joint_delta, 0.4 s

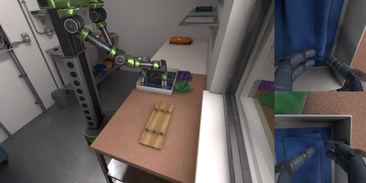R joints -13 42 38 24 -64 101, 708 -75 32, 10 -26 -96, -16 -96 24, 20, tips 0 -19 145, 12 19 147, -12 18 147. L joints -14 12 77 58 -86 94, 504 -26 31, -7 -30 -95, -14 -94 30, 19, tips 0 18 145, 12 -18 146, -12 -18 146. Torso joints 680. Base. Camera 665 -1181 768, -16 81 -57, 99 15 -6

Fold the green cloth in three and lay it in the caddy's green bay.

R507484576512441523499t500499500i500500500m500500500 L492496563469472554501t500500500i500500500m500500500 B500500500
